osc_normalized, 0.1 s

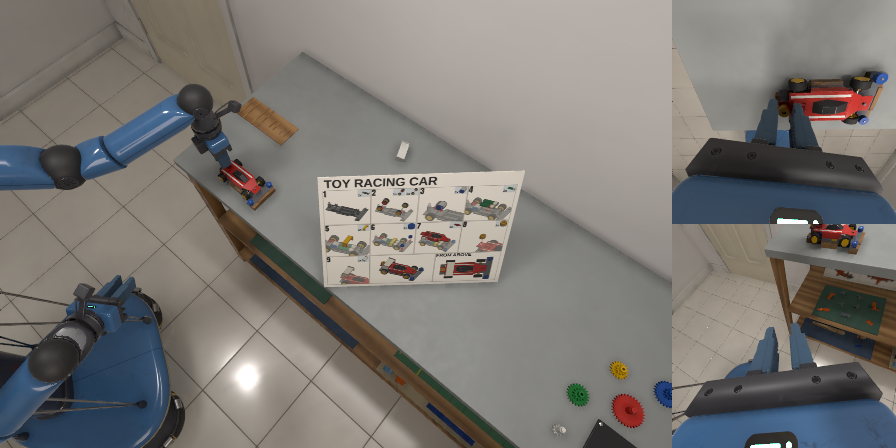R 399 -24 99, 41 71 -58, 87 -50 0, 20. L 692 241 57, 0 0 -100, 27 -96 0, 21. Base. Camera 743 -476 1002, 15 40 -90, 92 -38 -2

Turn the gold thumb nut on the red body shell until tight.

[0.000, 0.000, 0.000, 0.000, 0.000, 0.000, 0.56, 0.000, 0.000, 0.000, 0.000, 0.000, 0.000, 0.39, 0.000, 0.000, 0.000]
